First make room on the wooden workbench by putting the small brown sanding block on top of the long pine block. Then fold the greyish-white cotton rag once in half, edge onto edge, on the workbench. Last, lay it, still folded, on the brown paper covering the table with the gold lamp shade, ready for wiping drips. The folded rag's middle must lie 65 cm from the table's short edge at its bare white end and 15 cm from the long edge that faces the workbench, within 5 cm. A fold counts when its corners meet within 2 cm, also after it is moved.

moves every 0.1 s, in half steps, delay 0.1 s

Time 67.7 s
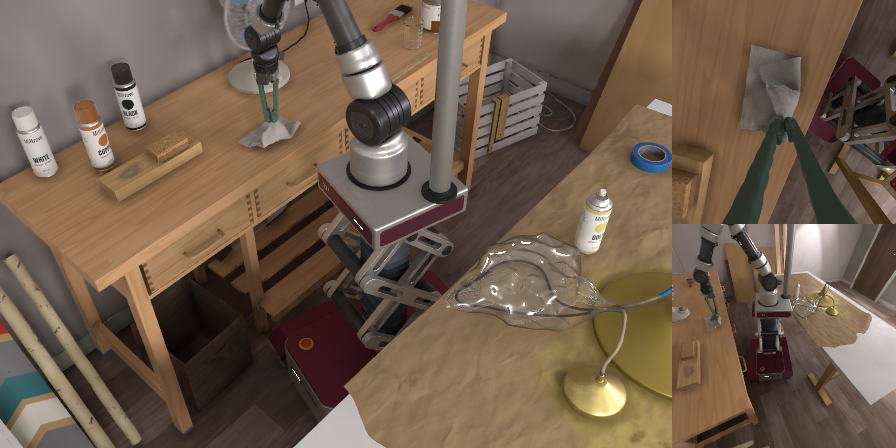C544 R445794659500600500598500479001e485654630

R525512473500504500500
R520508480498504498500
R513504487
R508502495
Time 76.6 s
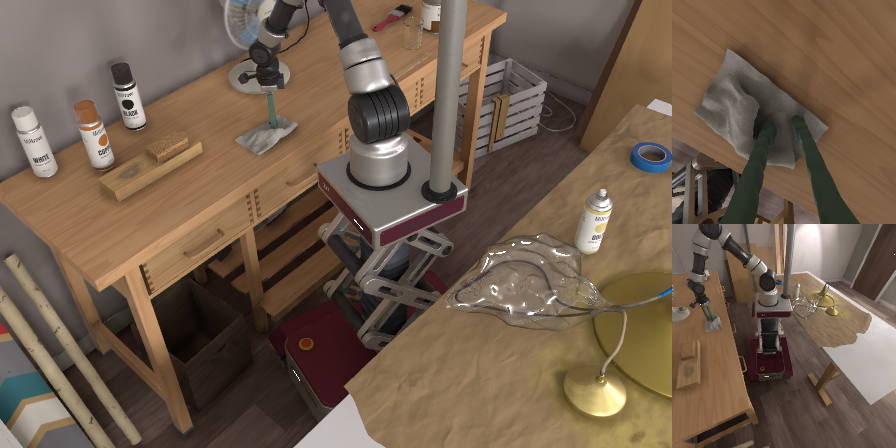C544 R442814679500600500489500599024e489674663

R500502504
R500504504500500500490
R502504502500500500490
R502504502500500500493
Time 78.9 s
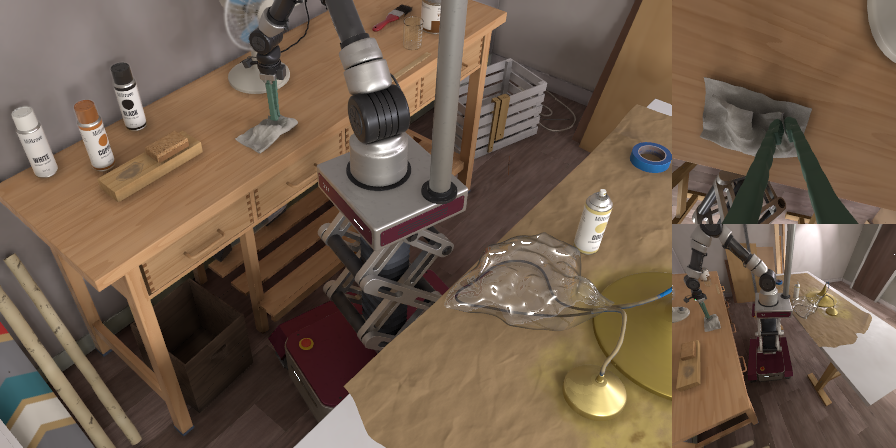C544 R443808688500600500532500595002e490672662

R512508531500546502500
R511514527500540500500
R508518519500528500500
R505520509500516500500
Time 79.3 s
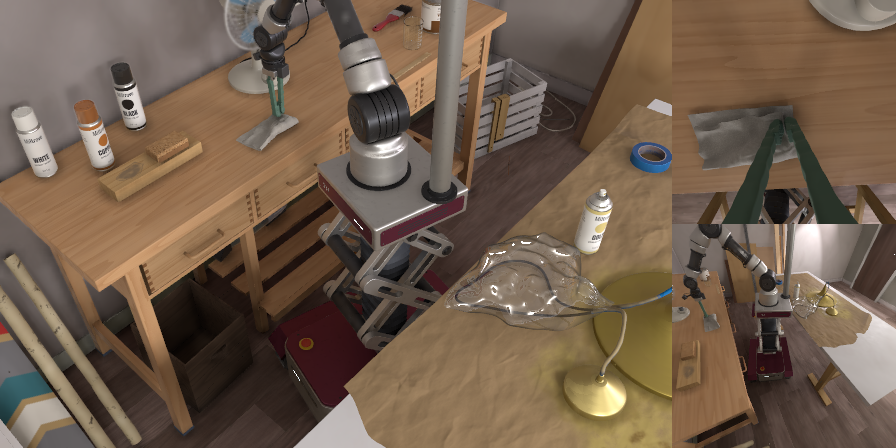C544 R445811694500600500562500579002e488675663

R504512504500508500500
hold
hold
hold
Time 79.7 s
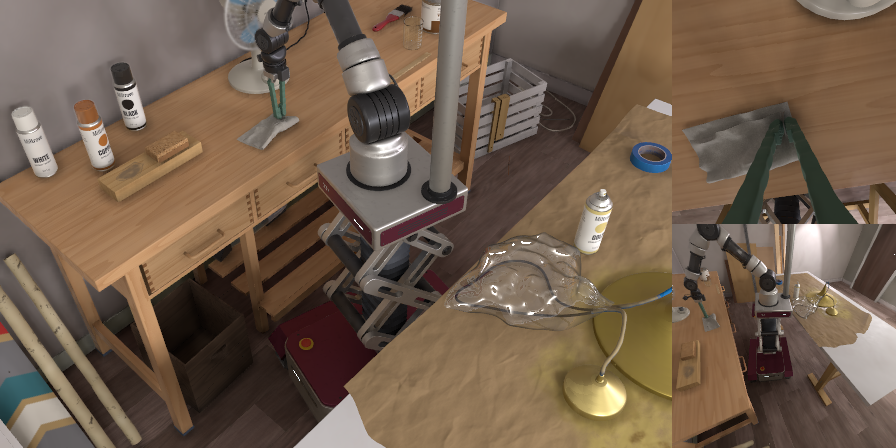C544 R445813695500600500564500577002e487676664

R498494504
R497490506
R493490511
R491494513
R491502511
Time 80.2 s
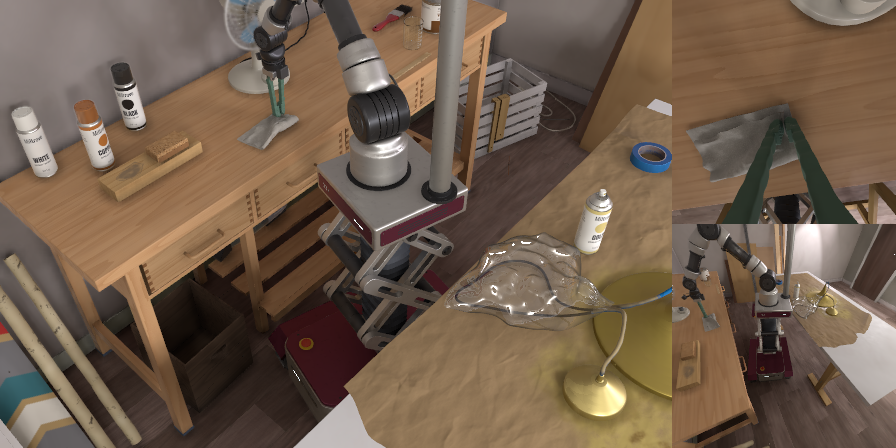C544 R444811696500600500564500577002e487676664

R493506509
hold
R502500504
hold
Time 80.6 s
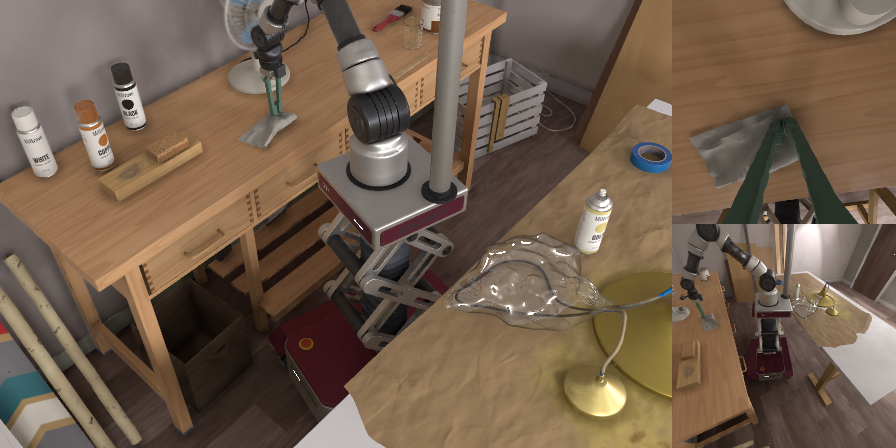C544 R442812697500600500564500577002e486677665

R502500502
hold
hold
R502498502500500502514
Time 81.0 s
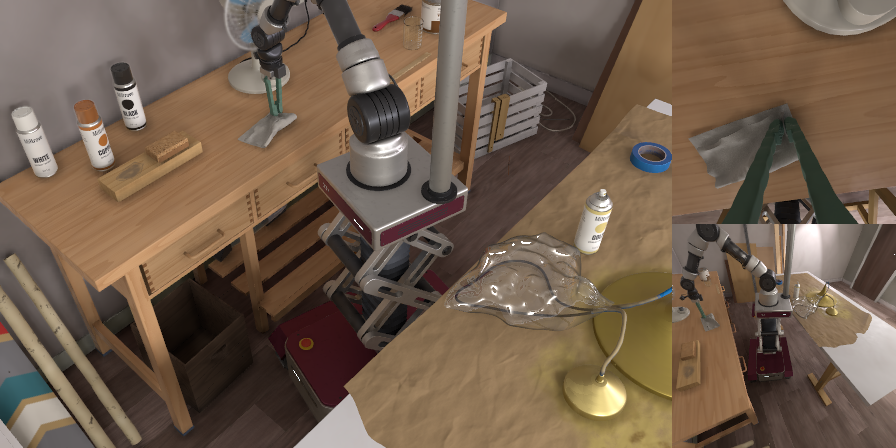C544 R442812697500600500564500577002e486677665

hold
R502500502500500500500
hold
hold
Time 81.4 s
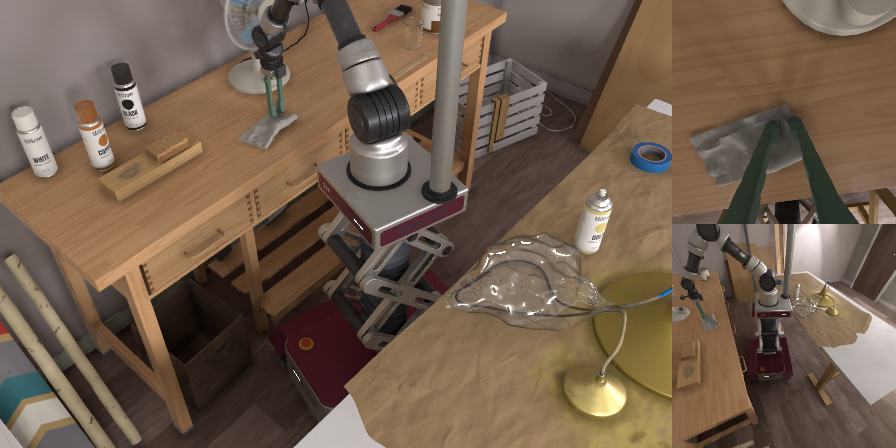C544 R442812697500600500564500577016e486677665

R504494504
R507486505500500500503
R509478507500498500500e495492491
R513474505500492500513e501488490
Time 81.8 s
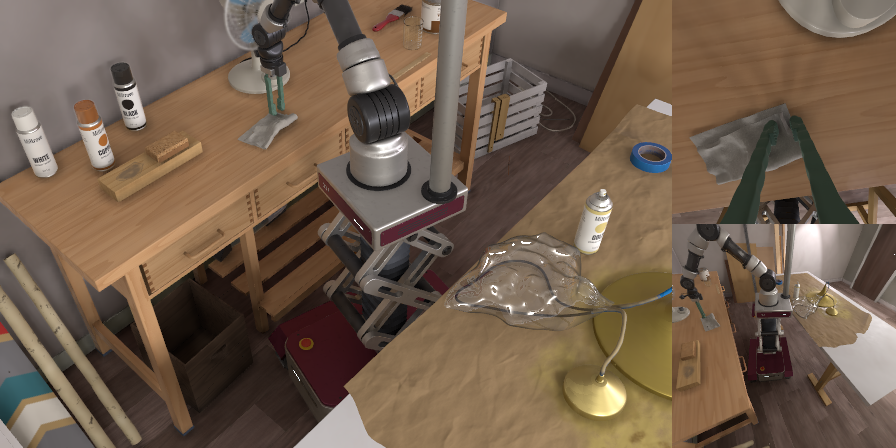C544 R443810698500600501564500577019e488676664

R516480500498486500500e498488486
R517490492498480500500
R511498493500484500500
R508504497
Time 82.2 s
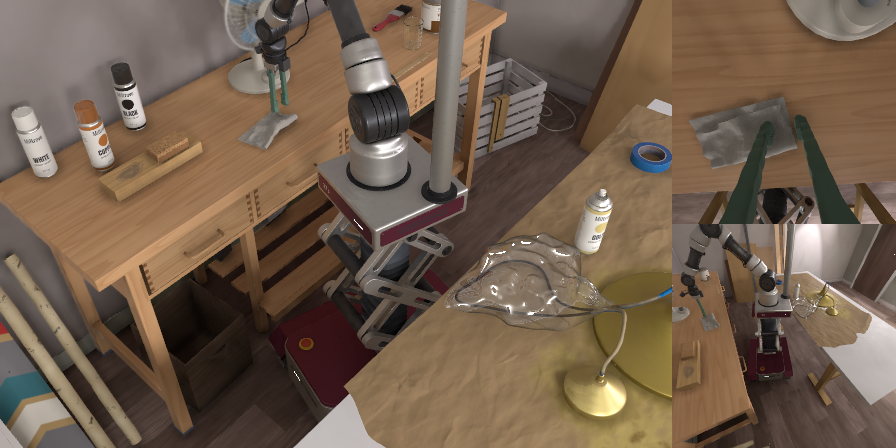C544 R446807697500600500554500584032e492673664

R504506500
R502504502
hold
hold
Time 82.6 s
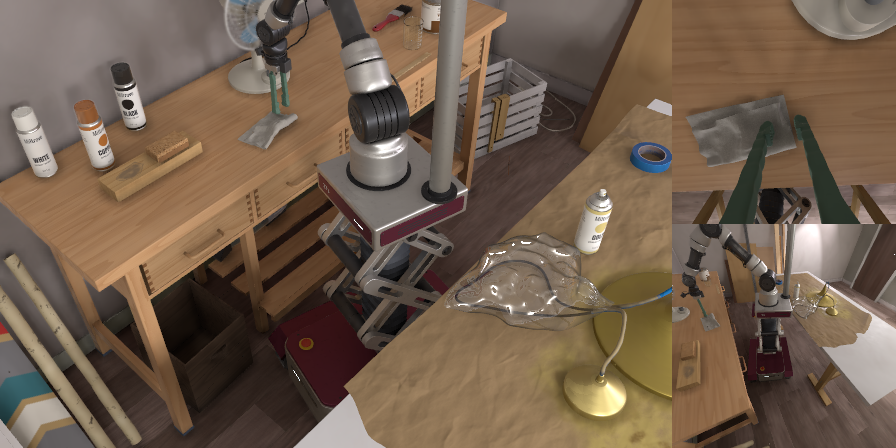C544 R446808697500600500554500584032e492674664

R498498498500506500500
R491496491500516500500
R482494480498532502500
R475494473498546502497
R470492465500558500500
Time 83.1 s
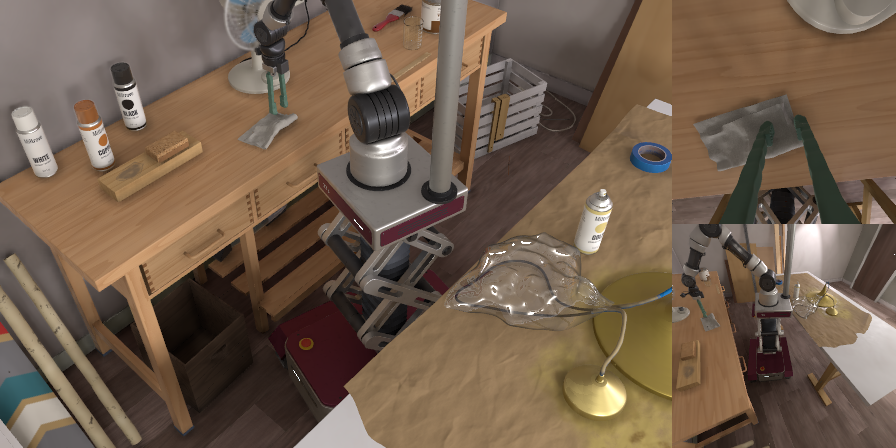C544 R443807694499600500568501574032e488672660

R463490460500564500497
R461490458498568500500
R463494458498568500500
R463500460500568500500
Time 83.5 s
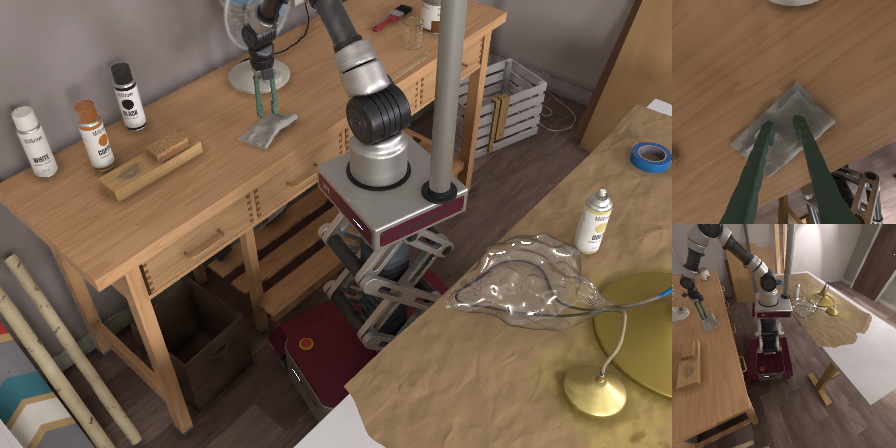C544 R435805685499600500594501533028e478670651

R463504458500568500497e434508449
R463508458498568500500
R465512462498566500500
R466512466500562500500
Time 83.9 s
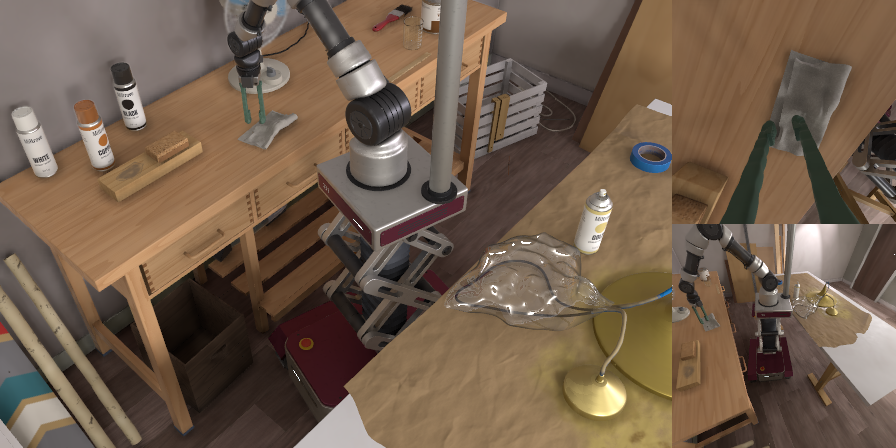C544 R427807676500600500598500483025e468671643

R470508469500552502500
R481506478500538502500
R492504487500524500500
hold
